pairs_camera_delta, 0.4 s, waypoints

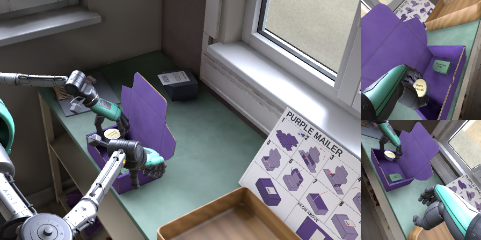R -106 164 1314, -4 79 62, 45 -53 72, 40, tips 15 19 124, 21 74 125, 4 74 125, -13 75 122, -28 77 109. L -235 51 1597, -4 79 61, -100 -5 0, 52, tips 15 -20 124, 21 -89 128, 4 -86 126, -13 -85 122, -27 -87 109. Base. Camera 1141, 5 -78 -62

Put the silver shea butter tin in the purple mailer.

R: position x=+0 y=+0 z=+0 grip=+1 thumb thumb_x=+0 thumb_y=+0 thumb_z=+0 index index_x=+0 index_y=+1 index_z=+0 middle middle_x=+0 middle_y=+0 middle_z=+0 little little_x=+0 little_y=+0 little_z=+0 | L: position x=-1 y=+51 z=+39 rotation rx=+0.1 ry=+0.2 rz=-0.4 grip=-15 thumb thumb_x=-1 thumb_y=-14 thumb_z=-3 middle middle_x=+1 middle_y=+15 middle_z=-2 ring ring_x=+0 ring_y=+0 ring_z=+0 little little_x=+0 little_y=+0 little_z=+0 | base forward=+0 left=+0 turn_left=+0.0
